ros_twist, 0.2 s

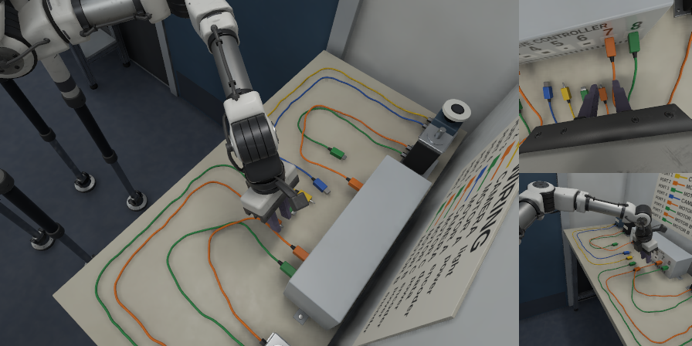R 838 -52 78, 33 -9 -94, -27 -96 0, 26. Camera 871 -346 751, -14 48 -86, 93 37 5

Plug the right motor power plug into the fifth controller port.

twist: {linear: {x: -0.119, y: 0.089, z: -0.017}, angular: {x: 0.00, y: -0.01, z: 0.08}}
gripper: {position: 0.026}
